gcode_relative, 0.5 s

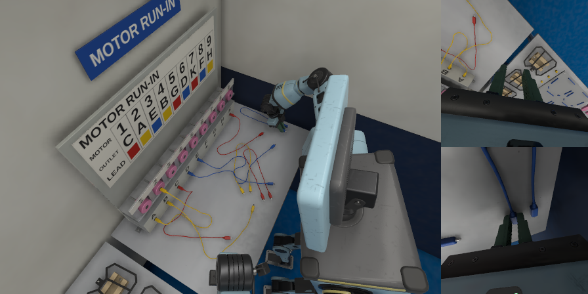R 158 -646 818, -52 6 -85, -38 -91 17, 12. L 362 204 1144, 10 2 -100, -15 99 0, 30. Base. Camera 355 273 1910, 10 -56 -83, -99 -17 -1

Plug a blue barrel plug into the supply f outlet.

T1 G91 G1 X4.1 Y3.7 Z16.2 A-0.1 B-0.5 C-2.5 S0.0
